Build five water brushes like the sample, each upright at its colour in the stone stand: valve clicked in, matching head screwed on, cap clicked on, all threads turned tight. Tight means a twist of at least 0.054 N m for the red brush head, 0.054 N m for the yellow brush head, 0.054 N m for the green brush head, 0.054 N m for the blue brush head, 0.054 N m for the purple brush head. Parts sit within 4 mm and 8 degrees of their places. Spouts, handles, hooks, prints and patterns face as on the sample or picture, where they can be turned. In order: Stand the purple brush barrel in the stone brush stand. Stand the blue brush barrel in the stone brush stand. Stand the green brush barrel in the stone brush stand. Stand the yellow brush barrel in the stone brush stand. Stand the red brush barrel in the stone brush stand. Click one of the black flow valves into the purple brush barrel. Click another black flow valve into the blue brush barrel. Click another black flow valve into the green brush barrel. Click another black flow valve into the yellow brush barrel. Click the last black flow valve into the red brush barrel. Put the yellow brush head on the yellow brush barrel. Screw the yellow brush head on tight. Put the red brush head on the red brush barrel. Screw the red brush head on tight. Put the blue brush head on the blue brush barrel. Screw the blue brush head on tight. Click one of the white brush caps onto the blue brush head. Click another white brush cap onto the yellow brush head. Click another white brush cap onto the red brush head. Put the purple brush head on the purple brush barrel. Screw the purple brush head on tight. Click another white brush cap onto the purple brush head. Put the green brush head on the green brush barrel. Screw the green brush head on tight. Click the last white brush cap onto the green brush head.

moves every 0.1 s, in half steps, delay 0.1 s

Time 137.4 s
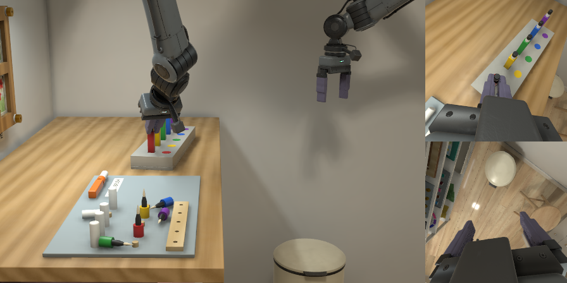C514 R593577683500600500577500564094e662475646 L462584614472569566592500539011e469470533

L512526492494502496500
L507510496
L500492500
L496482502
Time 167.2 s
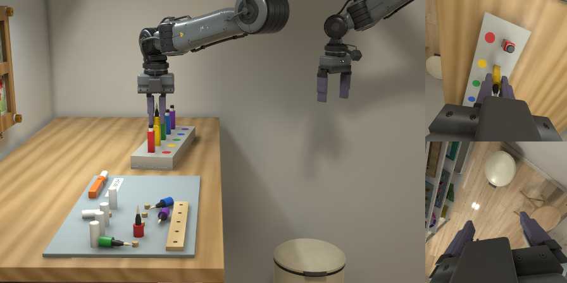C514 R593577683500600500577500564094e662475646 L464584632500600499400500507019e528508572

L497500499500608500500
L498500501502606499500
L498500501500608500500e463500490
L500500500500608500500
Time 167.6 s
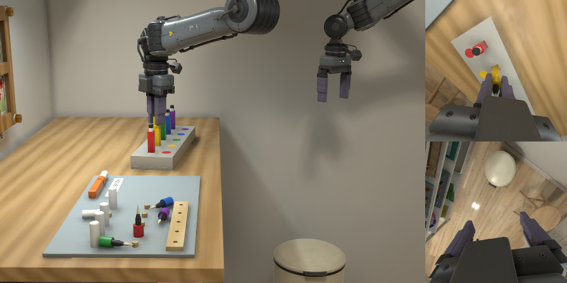C514 R593577683500600500577500564094e662475646 L464584632499600499437500578019e523508569

L498500501499606498500e450496490
L500500500499606498500
L498500501499608498500
L500500500500608500500e429484480
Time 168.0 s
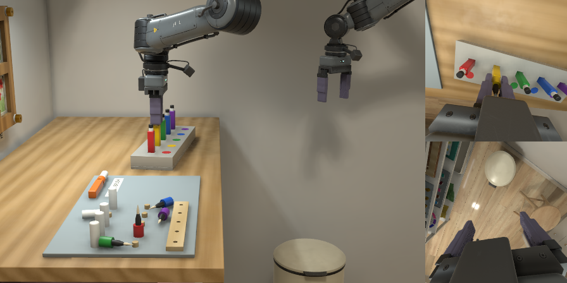C514 R593577683500600500577500564094e662475646 L464584632499600500505500600019e512507566

L500500500500606500500
L499500498499606498500
L499500498499606498500
L499500498500606500500
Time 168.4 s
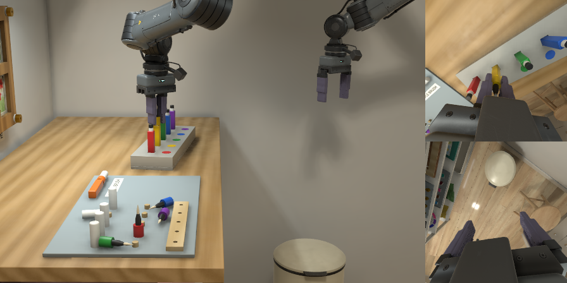C514 R593577683500600500577500564094e662475646 L464584632499600501583500556019e496503561

L500500500500606500500
L500500500500606500500
L498500501500606500500
L498500501500608500500
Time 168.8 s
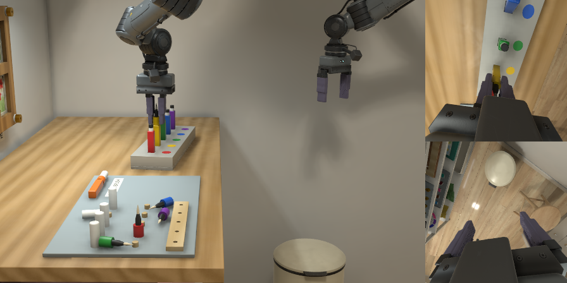C514 R593577683500600500577500564094e662475646 L464584632500600501598500478019e483497559

L500500500500608500500
L500500500500606500500
L500500500500606500500
L500500500500608500500
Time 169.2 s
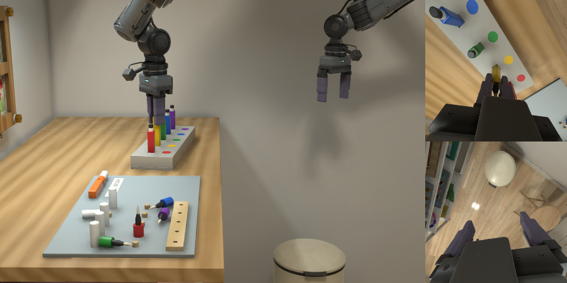C514 R593577683500600500577500564094e662475646 L464584632501600501550500414019e473491560

L500500500500608500500
L499500498500608500500
L499500498500608500500
L499498498500608500500
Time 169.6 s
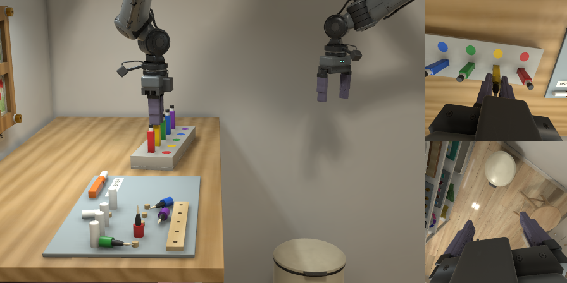C514 R593577683500600500577500564094e662475646 L464584632501600500471500404019e466486562

L499498498498608501500
L497500499498608501500
L497500499500608500500
L498500496500602500504
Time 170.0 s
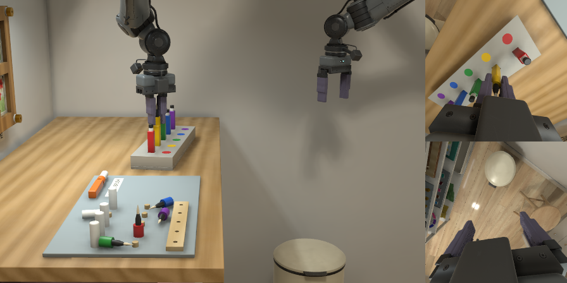C514 R593577683500600500577500564094e662475646 L464584632501600499410500456020e460481565

L498498496500562500500
L497498499500522500500
hold
hold
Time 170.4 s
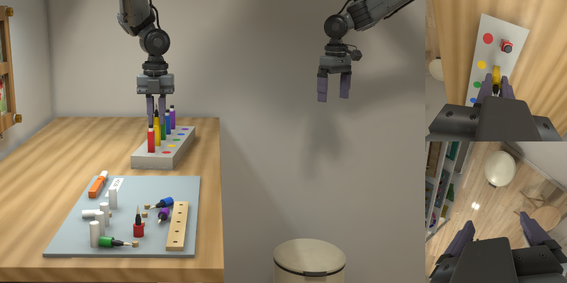C514 R594577683500600500577500564094e662475646 L464585632501600499400501503019e457478567

hold
hold
L498498501501500502510
L498498501501500502509
hold
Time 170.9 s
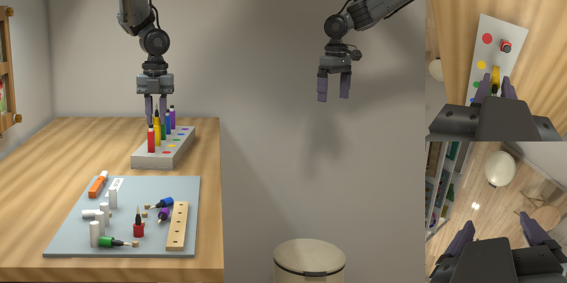C514 R593577683500600500577500564094e662475646 L464584632500600499400500503026e457478567

hold
hold
hold
hold
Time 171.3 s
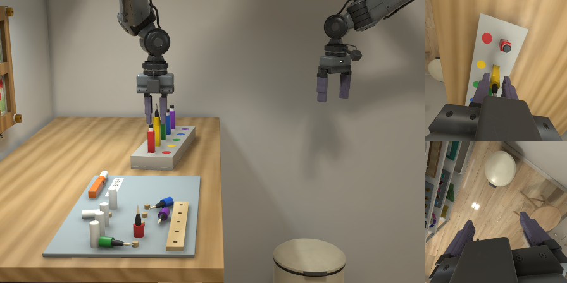C514 R593577683500600500577500564094e662475646 L464584632500600499400500503028e457478567

hold
L500470500
L499442498500498500504
L497450486500486500500
L501474468499472498500
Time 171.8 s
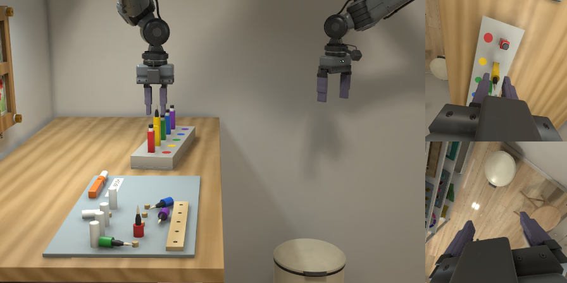C514 R593577683500600500577500564094e662475646 L464576631500600500400500501028e456476565

L504488446499466498500
L502494429500464500500
L503496413500462500500
L504498406500462500500
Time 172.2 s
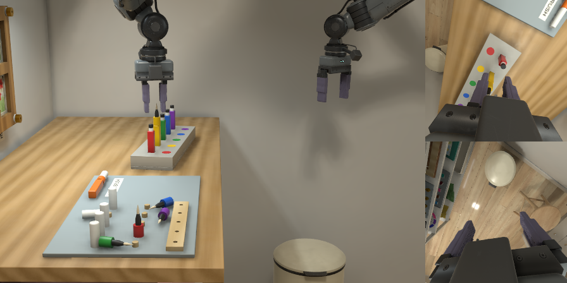C514 R593577683500600500577500564094e662475646 L464574618500600499403500475032e456472554

L503500400500464500500
L503502397500464500500
L504502394500464500500
L503504393500464500500
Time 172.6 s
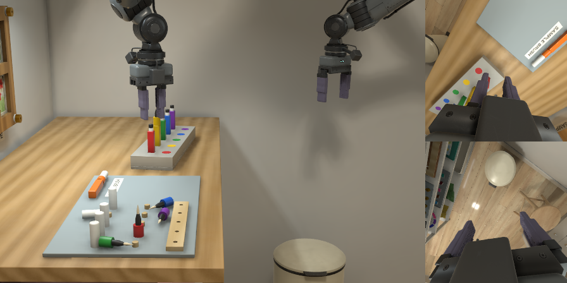C514 R593577683500600500577500564094e662475646 L465574596501600499414500449032e459462537

L503506393500466500500
L505506392500466500500
L503506393500466500500
L503508393501466502500
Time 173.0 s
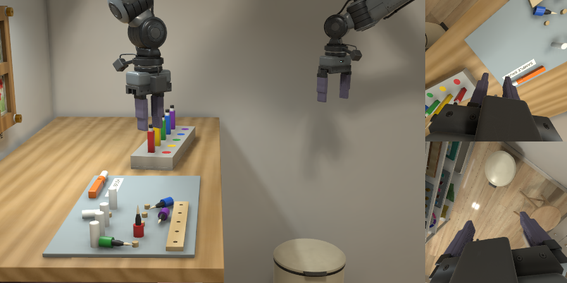C514 R593577683500600500577500564094e662475646 L466575572501600499431500428032e463448525

L504508394501468502500
L504508394500468500500
L502510394500466500500
L503512393500466500500
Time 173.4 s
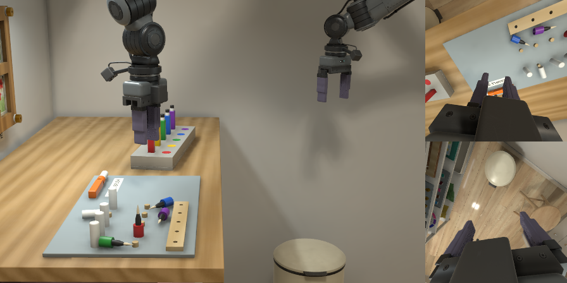C514 R593577683500600500577500564094e662475646 L467577549500600500451500413032e465438519

L503514393500466500500
L504514394500464500500
L503514395500464500500
L503516397500464500500
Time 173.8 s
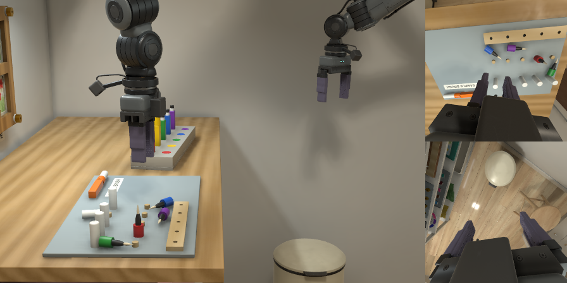C514 R593577683500600500577500564094e662475646 L467580525501600500477500403032e466435517

L504518403500464500500
L505520410498464501500
L504524419499464503500
L502524434501464502500
